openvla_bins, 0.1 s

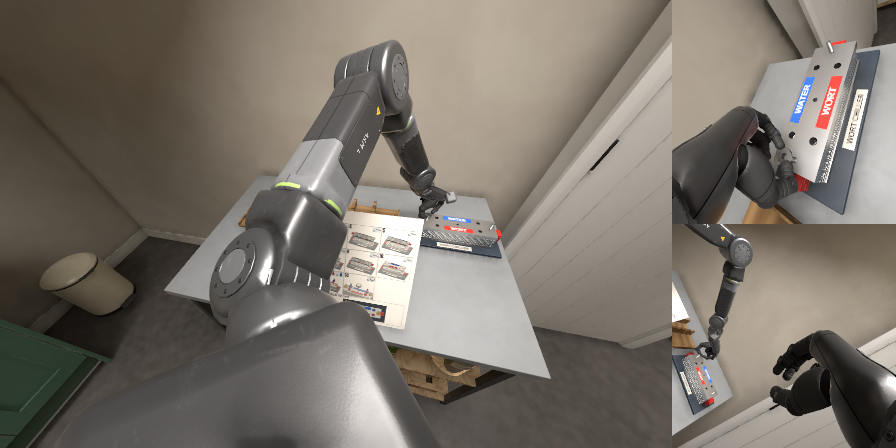R 448 20 123, 17 5 98, -42 -90 12, 14, tips 15 32 124, 24 61 126, 6 62 125, -10 40 66, -21 39 60. L 315 -29 766, 1 72 70, -84 39 -39, 8, tips 17 -30 107, 18 -62 108, 6 -45 63, -10 -43 56, -22 -41 51. Base. Head 67 44. Camera 625, -4 -70 -71

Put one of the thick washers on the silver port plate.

128 128 128 128 128 128 37 128 128 128 128 128 128 128 128 128 128 128 128 128 128 128 128 128 128 128 128 128 0 128 128 128 128 128 128 128 128 128 128 128 128 128 128 128 128 128 128 128 128
